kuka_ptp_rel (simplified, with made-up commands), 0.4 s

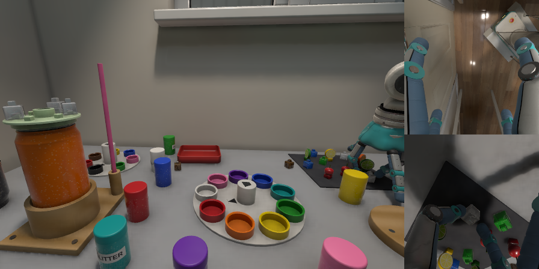R joints 75 133 -119 123 81 -42 -29, 175 -621 26, 10 -14 -98, 82 57 0, 24, tips 0 -19 123, 96 0 109, 0 18 123, -95 0 110. L joints 96 71 -52 107 -64 113 -25, 388 266 340, 0 0 -100, 0 -100 0, 126, tips 0 73 123, 73 0 123, 0 -73 123, -73 0 123. Torso joints 393. Base. Head -42 16. Camera 146 -63 232, 71 -64 -28, -67 -74 0

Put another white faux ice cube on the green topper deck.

R: PTP_REL {A1 -0.09, A2 -0.21, A3 -0.32, A4 -0.10, A5 -0.25, A6 0.39, A7 0.20}
R: GRIP(16.2)
R: SET_thumb({thumb_x 0.0, thumb_y 4.6, thumb_z 0.0})
R: SET_middle({middle_x 0.0, middle_y -4.8, middle_z -0.1})
